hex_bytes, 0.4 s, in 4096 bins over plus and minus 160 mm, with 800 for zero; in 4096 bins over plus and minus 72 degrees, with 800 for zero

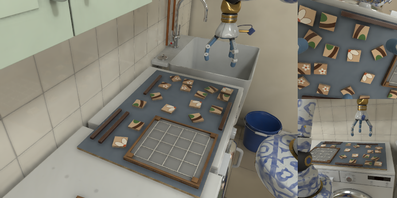R 317 417 946, 3 100 -9, -67 -5 -74, 116, tips 0 -67 147, 57 33 147, -57 33 147. Base. Camera 651, 1 55 83, 100 -2 0

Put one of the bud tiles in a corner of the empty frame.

44282FB377718639E65FB80087580177A7B57FF88C7B47FF800800800
